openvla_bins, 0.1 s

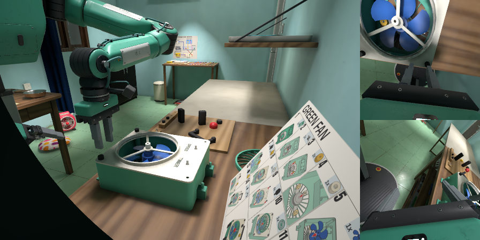R -395 83 582, 28 24 93, 77 -63 -7, 110. L -211 58 558, 1 93 37, -34 35 -87, 32. Base. Camera 1153, -1 -93 -37

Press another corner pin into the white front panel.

128 128 128 128 128 128 255 134 123 145 128 128 128 75 128 128 128
